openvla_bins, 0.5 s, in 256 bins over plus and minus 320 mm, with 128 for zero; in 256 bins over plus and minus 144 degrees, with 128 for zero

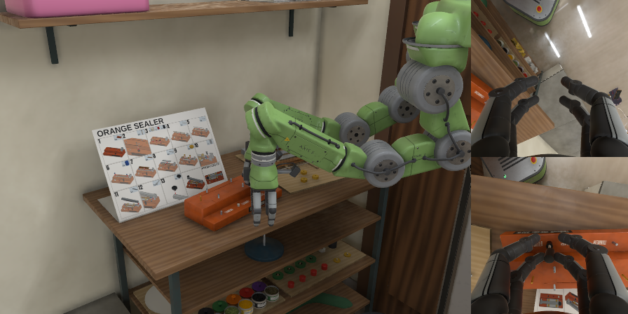R 75 88 1427, 1 93 38, -70 28 -65, 27, tips 18 -22 146, 18 22 147, -18 13 147, -18 -15 148. L 69 150 1133, 1 92 38, 4 38 -92, 35, tips 18 25 147, 18 -25 147, -18 -25 147, -18 25 147. Base. Camera 716, -1 -92 -38

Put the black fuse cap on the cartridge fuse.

128 130 129 128 128 128 55 128 128 128 128 128 128 128 128 128 128 128 128 128 128 128 128 128 128 71 128 128 128 128 128 128 128 128 128 128 128 128 128 128 128
